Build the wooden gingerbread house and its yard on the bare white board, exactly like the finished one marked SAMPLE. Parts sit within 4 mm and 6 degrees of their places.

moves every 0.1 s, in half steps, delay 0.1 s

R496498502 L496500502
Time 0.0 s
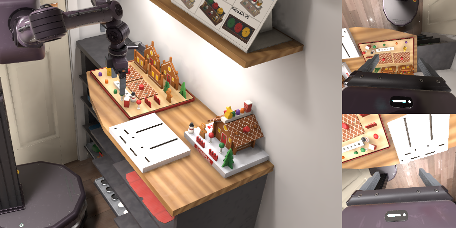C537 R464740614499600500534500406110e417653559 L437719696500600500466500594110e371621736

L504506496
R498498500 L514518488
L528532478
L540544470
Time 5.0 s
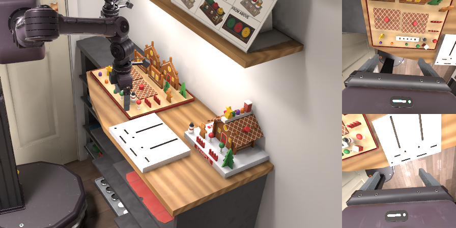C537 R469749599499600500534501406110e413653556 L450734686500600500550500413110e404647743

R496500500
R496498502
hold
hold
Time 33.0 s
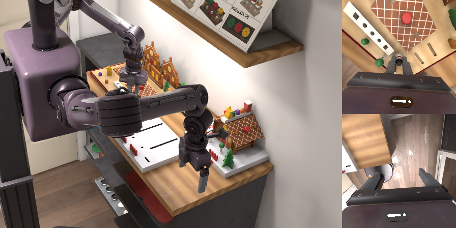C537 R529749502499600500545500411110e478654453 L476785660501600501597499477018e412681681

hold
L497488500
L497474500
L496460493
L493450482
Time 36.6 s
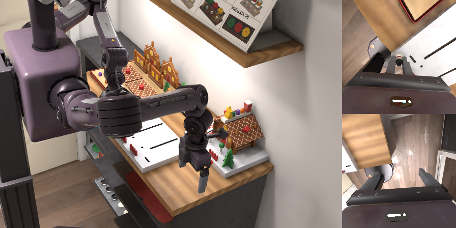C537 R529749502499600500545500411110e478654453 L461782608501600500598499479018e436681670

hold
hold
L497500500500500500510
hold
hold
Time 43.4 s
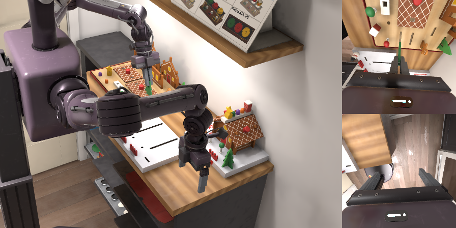C537 R529749502499600500545500411110e478654453 L491763647518594472585499553006e407682682

L491508397e530504495
L494510400500498500500
L496510400
L499510400
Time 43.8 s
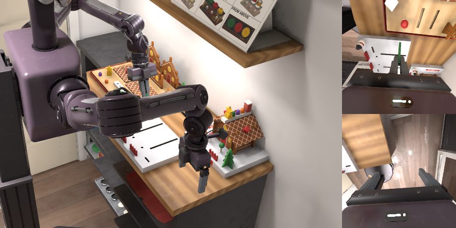C537 R529749502499600500545500411110e478654453 L490764625518594472584499554006e416683680

L501512398497500500500
L503510398e570504470
L504510401e573504464
L505510399e577504454
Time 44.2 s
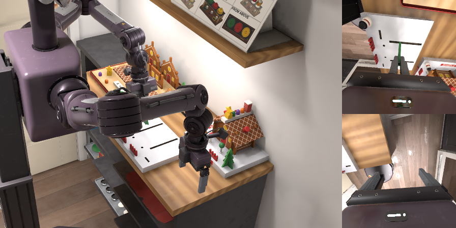C537 R529749502499600500545500411110e478654453 L491767602518594471584500554006e431684673

L506510398
L508510402
L506510404
L507510412
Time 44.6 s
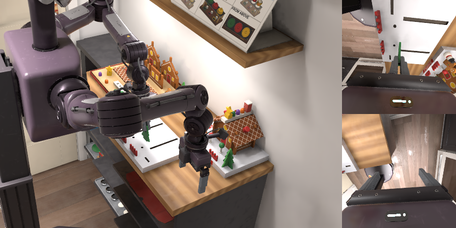C537 R529749502499600500545500411110e478654453 L493770580518594471584500554006e447686661

L507508426
L504506446e534502455
L502504466
L498500484
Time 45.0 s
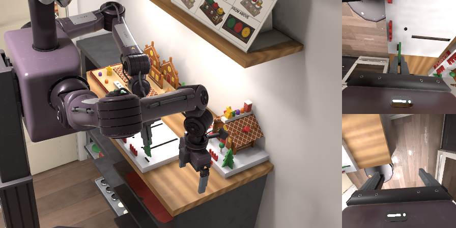C537 R529749502499600500545500411110e478654453 L495772565518594471584500554006e455688651

hold
hold
hold
hold
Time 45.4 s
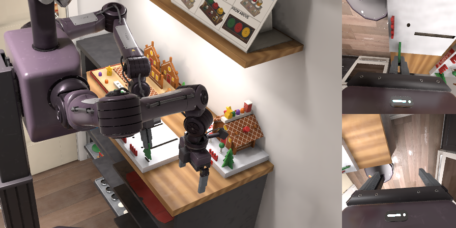C537 R529749502499600500545500411110e478654453 L495772563518594471584500554006e456688650

hold
hold
L497498503
hold
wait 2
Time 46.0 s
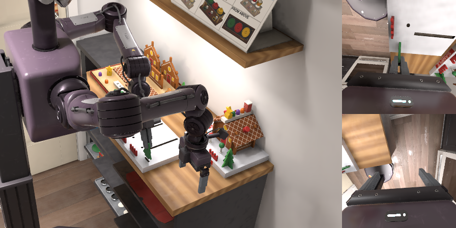C537 R529749502499600500545500411110e478654453 L495772564518594471584500554006e456688650

L497508500
L497516500
L496516502
L497512503
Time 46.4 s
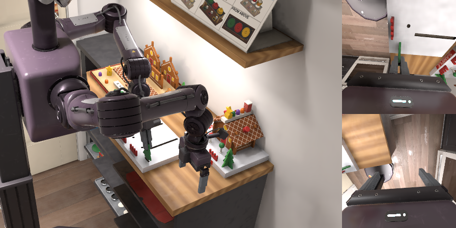C537 R529749502499600500545500411110e478654453 L495774564518594471584500554006e456689650

L499512501
L499512501
L497508500
hold
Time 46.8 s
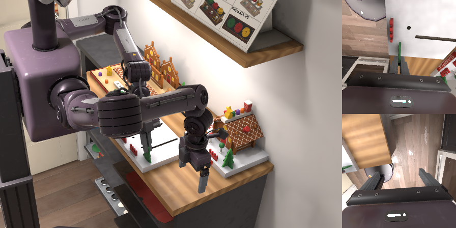C537 R529749502499600500545500411110e478654453 L495777564518594471584500554006e456691650

hold
L497500500500498500512
hold
hold
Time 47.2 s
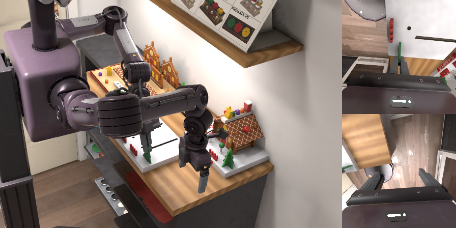C537 R529749502499600500545500411110e478654453 L495777564518594472584500554006e456691650

hold
hold
hold
L497484503
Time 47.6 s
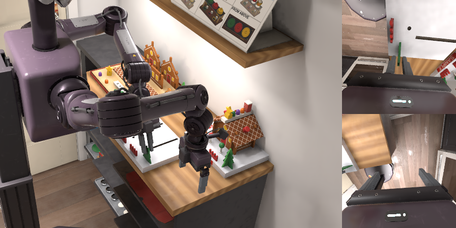C537 R529749502499600500545500411110e478654453 L495777564518594472584500554018e456691650

L497462506
L502452524500502500503
L507456554
L512470583e456474552
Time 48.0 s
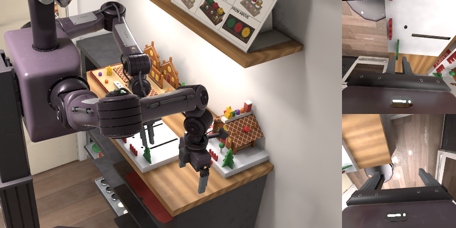C537 R529749502499600500545500411110e478654453 L496768569518594471584500554018e452686655

L515486603
L515498609
L515500606
L516500601
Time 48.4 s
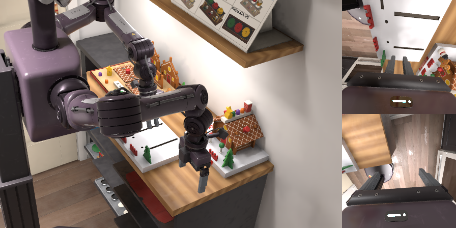C537 R529749502499600500545500411110e478654453 L500767592518594471584500554021e440684667

L516502601
L515502603e460490525
L515500603501500499500
L516498604
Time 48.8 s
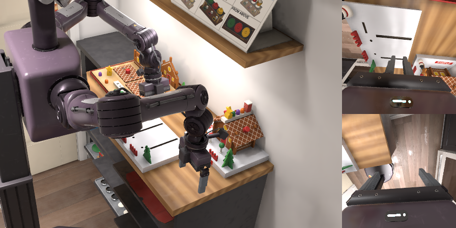C537 R529749502499600500545500411110e478654453 L504767615518594471585500553021e430683674

L515500606
L516500604500502500500
L515500603
L515500603
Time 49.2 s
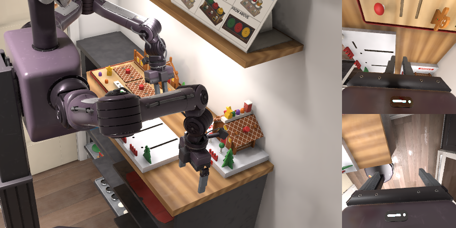C537 R529749502499600500545500411110e478654453 L508767638518594471585500553021e424683676

L515500606e507494496
L515502600e511490494
L513502585
L510504565
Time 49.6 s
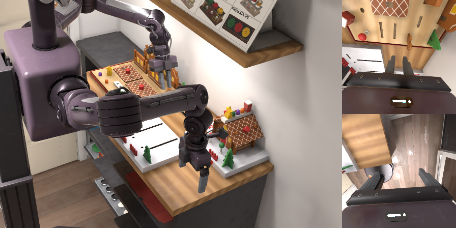C537 R529749502499600500545500411110e478654453 L511768660518594471585500553021e426682676

L507504545
L502502527
hold
hold
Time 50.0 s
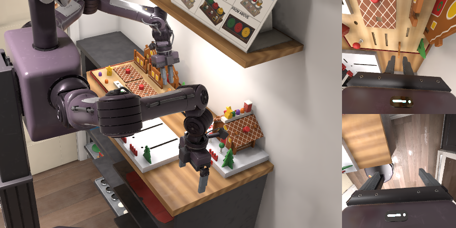C537 R529749502499600500545500411110e478654453 L513769667518594471585500553021e427682675

hold
hold
L501514496
L504528490
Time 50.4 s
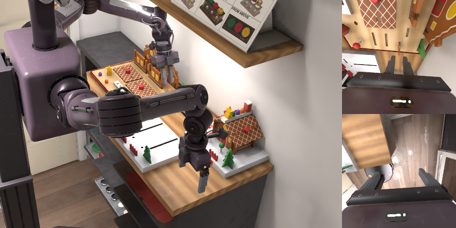C537 R529749502499600500545500411110e478654453 L513770666518594471585500553021e428683675

L504534487500502500500
L504534487
L503528491
L500520494
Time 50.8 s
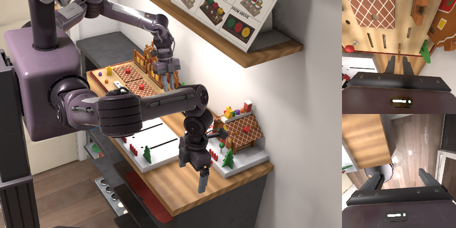C537 R529749502499600500545500411110e478654453 L514777664518594471586500552021e430687674

L498510496
hold
hold
L497498500500500500480
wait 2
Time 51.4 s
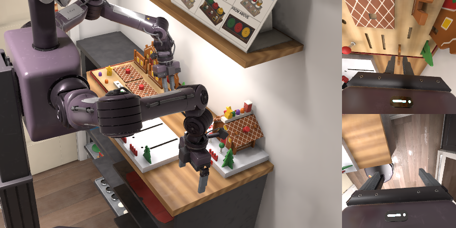C537 R529749502499600500545500411110e478654453 L514779663518594471585500552021e431687674

hold
hold
hold
L497498500
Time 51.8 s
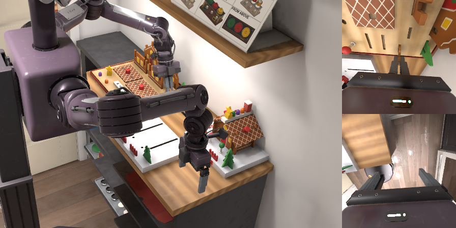C537 R529749502499600500545500411110e478654453 L514779663518594471585500552006e431687674

L497488500
L496476499
L487472485
L474476467
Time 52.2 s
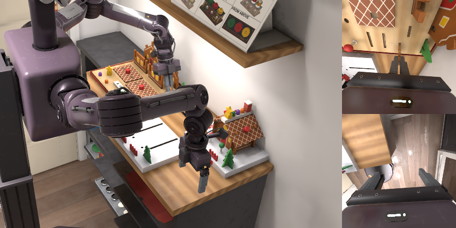C537 R529749502499600500545500411110e478654453 L514775662518594471585500552006e429685675

L459478444
L446478429500498500500e458490518
L440482421e461492515
L439486416e465498513
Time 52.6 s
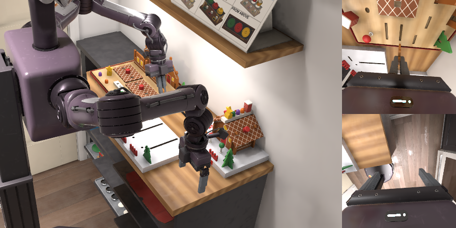C537 R529749502499600500545500411110e478654453 L503771647518594472585499553006e419684679

L440490415e469502512
L439496414497500500500e475504509
L440500415497498500500
L439500416
